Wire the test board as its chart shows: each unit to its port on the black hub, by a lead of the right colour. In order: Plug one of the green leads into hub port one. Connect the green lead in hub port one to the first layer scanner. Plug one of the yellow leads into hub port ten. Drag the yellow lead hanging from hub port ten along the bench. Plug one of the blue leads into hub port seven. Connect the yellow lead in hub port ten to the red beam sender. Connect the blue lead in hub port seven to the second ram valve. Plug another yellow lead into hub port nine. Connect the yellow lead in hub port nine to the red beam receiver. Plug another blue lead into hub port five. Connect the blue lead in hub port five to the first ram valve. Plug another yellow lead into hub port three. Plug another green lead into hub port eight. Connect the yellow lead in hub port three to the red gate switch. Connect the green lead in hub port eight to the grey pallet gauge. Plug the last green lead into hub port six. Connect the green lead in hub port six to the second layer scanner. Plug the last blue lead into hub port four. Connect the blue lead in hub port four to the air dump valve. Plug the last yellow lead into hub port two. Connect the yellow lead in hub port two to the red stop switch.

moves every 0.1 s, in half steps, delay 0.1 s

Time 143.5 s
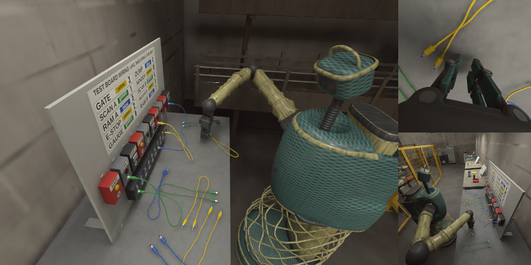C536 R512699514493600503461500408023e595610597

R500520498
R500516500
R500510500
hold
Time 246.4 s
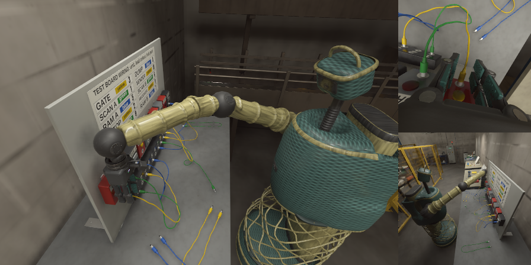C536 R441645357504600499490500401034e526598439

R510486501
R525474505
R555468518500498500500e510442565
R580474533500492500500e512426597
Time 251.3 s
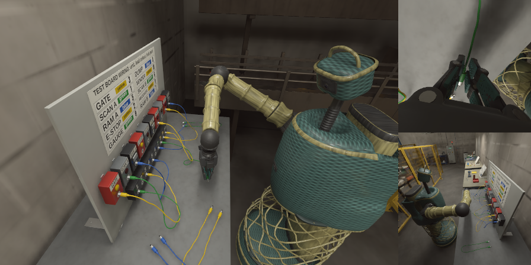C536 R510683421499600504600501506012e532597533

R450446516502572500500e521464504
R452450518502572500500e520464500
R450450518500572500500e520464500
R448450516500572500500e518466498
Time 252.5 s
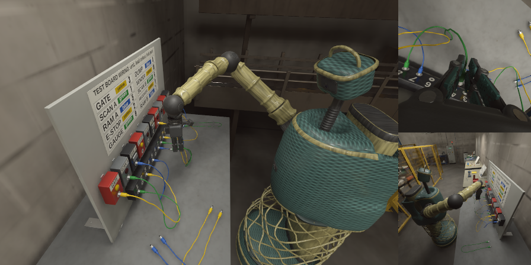C536 R473651433504600500499500400012e542577528

R418466518500520502500e483506474
R433480512
R455492507
R478498503
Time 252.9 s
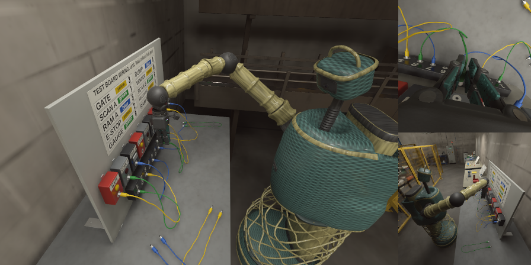C536 R458646436504600499490499401012e538578523

hold
hold
hold
hold
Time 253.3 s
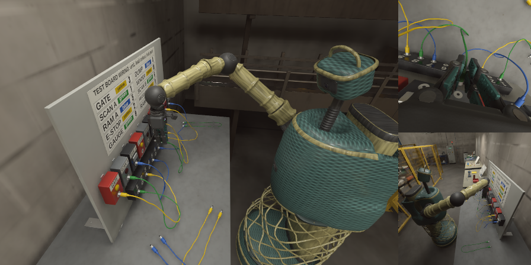C536 R457646437504600499490500400012e538578523

hold
hold
R487496495
R475494493
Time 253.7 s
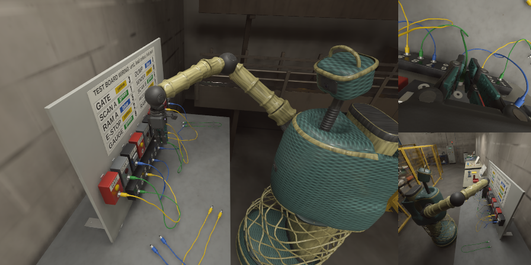C536 R456646436503600499490499400012e538579522

R475498495
R480500498
R482500502e491510493
R482500502e491512495
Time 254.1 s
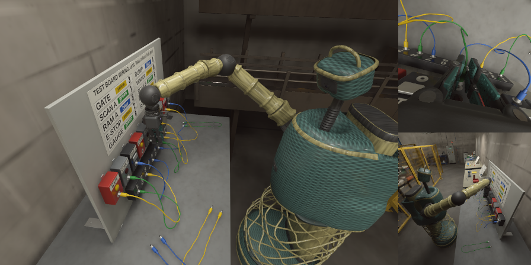C536 R451645436504600499490500401012e535580519

R480500500e491508493
R478500501
R482500500500500502500
R488500501
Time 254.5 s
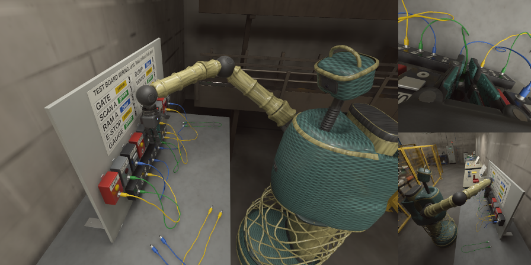C536 R449645436505600499490500401012e534582517

hold
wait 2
R490500499
R496500498
R502500498
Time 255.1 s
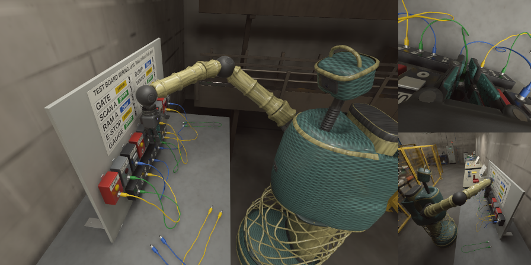C536 R449645436505600499490500401012e534581518

R504498498
hold
hold
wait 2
R504498498500500500522
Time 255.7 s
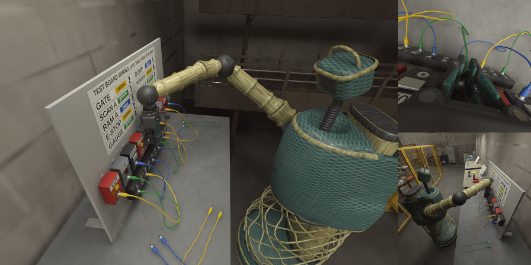C536 R449646436504600499490500401012e535581518

hold
hold
R500500500
hold
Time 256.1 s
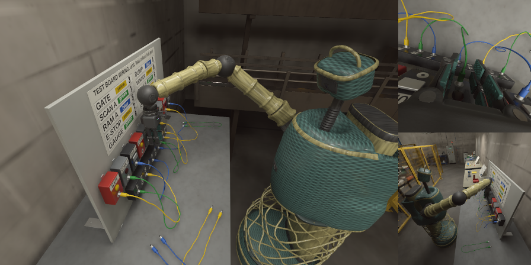C536 R450645436504600499490500401034e535581518

hold
R507486507
R518472518
R536466544e532484549
R549472573e546486577
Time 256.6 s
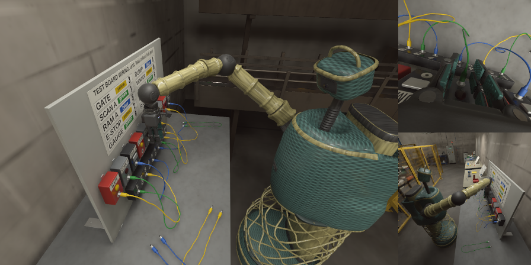C536 R452641439504600499490500401034e539578524

R558480594500498500500e558488594
R565488603e567492601
R565496607500496502500e571500604
R564500609500494502500e573508602
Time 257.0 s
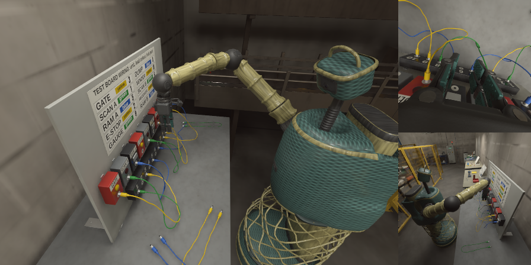C536 R465638460503600499491500400034e553576546

R560506610500494502500e572516598
R558512610502494502500e572524594
R554518612502494502500e576530592
R552522613500494502500e577538589
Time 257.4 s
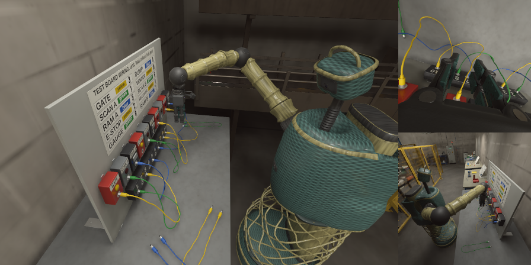C536 R478640484500600500496500400034e570581567

R546528613500494502500e575546584
R540536612502494502500e572552578
R534542611502492504500e569556572
R528548612500492504500e568560566
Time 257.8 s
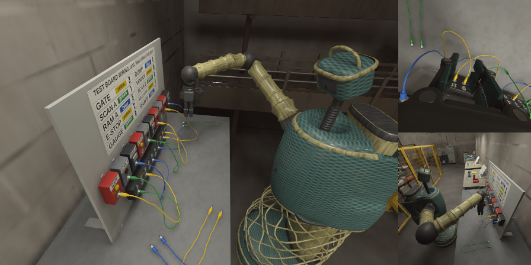C536 R488647509497600500501500400034e586593585

R519556608500494502500e559564557
R511564605502494502500e552562548
R500572599502494504500e545560541
R493578593500496504500e534558532
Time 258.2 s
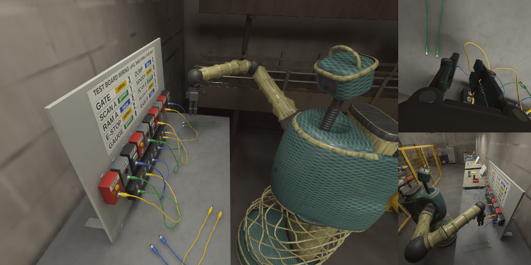C536 R491660534494600499506500400034e598607597

R482586587e519550524
R473590578502498502500e506540515
R467588564e493530507
R468582548e484526502
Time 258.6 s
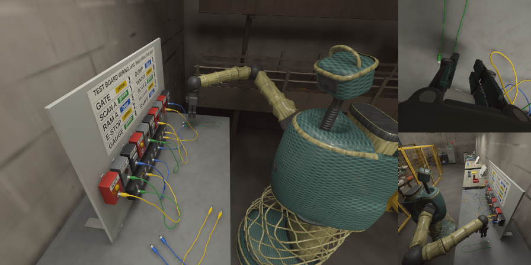C536 R487680552493600499508499400034e600616601

R475564529
R486542514
R492518503
hold
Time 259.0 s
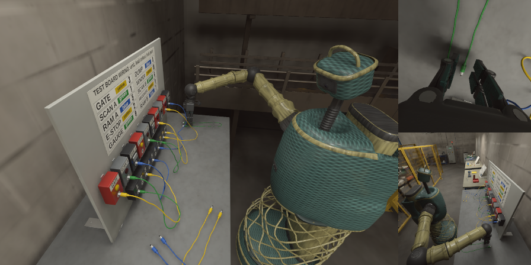C536 R482692558493600499508500400034e598619600

hold
R500500500500500500500
R500502498500500500489
R501518494
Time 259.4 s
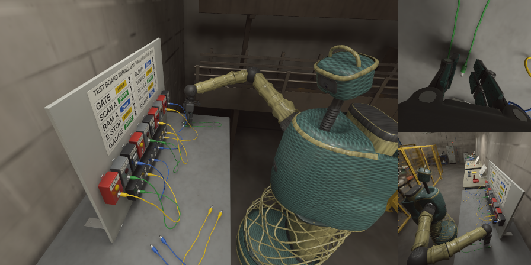C536 R482692558493600499508500400034e597619600

R501534492500498500500
R499538494
R500534496
R502526498
